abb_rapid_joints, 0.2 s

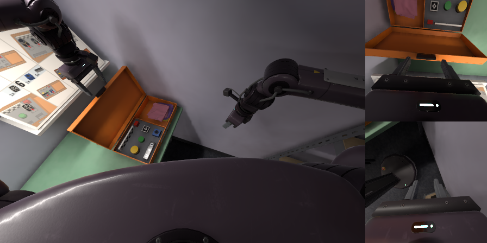R joints 106 73 -115 133 -72 -5 102, 361 -244 210, 10 11 -99, 72 -69 0, 40. L joints 127 43 -134 86 -76 26 11, 541 330 319, 1 3 -100, -91 43 0, 80. Torso joints 801. Base. Head -6 62. Camera 120 -7 712, 47 -5 -88, -10 -99 0
T_ROB_R: MoveAbsJ [106.4,73.4,-115.0,133.1,-71.7,-4.8,101.8], vmax, fine, tool0;
T_ROB_R: g_MoveTo 39.8;
T_ROB_L: MoveAbsJ [127.4,42.7,-133.9,85.8,-76.0,25.9,10.9], vmax, fine, tool0;
T_ROB_L: g_MoveTo 80.3;
Set_torso [800.5];
Set_base [0.0,0.0,0.0];
Set_head [-5.8,61.8];

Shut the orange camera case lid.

T_ROB_L: MoveAbsJ [126.2,43.4,-133.8,86.5,-74.6,24.5,11.5], vmax, fine, tool0;
T_ROB_L: g_MoveTo 72.3;
